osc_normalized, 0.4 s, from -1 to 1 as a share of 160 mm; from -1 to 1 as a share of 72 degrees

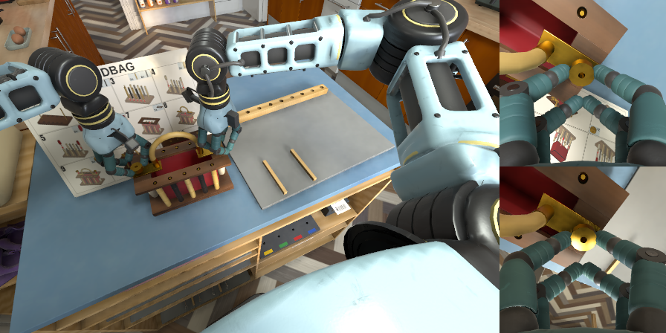R 464 -164 149, 0 0 -100, 41 -91 0, 20, tips 18 -17 131, 19 19 131, -19 6 127, -19 -7 127. L 522 41 148, 0 0 -100, -42 91 0, 20, tips 18 17 130, 19 -20 131, -19 -6 128, -19 7 128. Base. Head -31 54. Camera 119 -38 559, 51 -30 -81, -51 -86 0

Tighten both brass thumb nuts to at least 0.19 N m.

[0.048, -0.050, 0.002, 0.001, 0.000, 0.498, 0.47, 0.001, -0.048, 0.006, 0.000, 0.050, 0.008, 0.000, 0.042, 0.005, 0.000, -0.041, 0.005, -0.064, 0.051, -0.001, 0.002, 0.001, 0.569, 0.40, -0.001, 0.058, 0.005, 0.000, -0.052, 0.005, 0.000, -0.096, 0.017, 0.000, 0.090, 0.017, 0.000, 0.000, 0.000, 0.000, 0.000]
